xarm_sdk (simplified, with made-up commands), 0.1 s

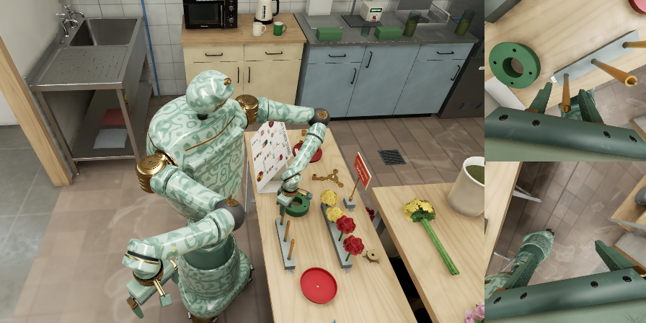R 332 -485 1242, 0 0 -100, 0 -100 0, 110. L 325 189 946, -1 1 -100, 6 -100 -1, 50. Base. Camera 736 -646 2118, -45 56 -70, 77 64 2
right.set_servo_cartesian([332.4, -484.7, 1241.6, 180.0, 0.2, 0.0])
right.set_gripper_position(850)
left.set_servo_cartesian([324.6, 189.2, 945.8, -179.4, 0.4, 3.3])
left.set_gripper_position(386)
base.move(0.0, 0.0, 0.0)

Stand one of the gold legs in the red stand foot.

right.set_servo_cartesian([332.4, -484.8, 1241.5, 180.0, 0.2, 0.0])
left.set_servo_cartesian([323.8, 188.4, 946.5, -179.5, 0.3, 3.3])
base.move(0.1, -0.1, 0.0)
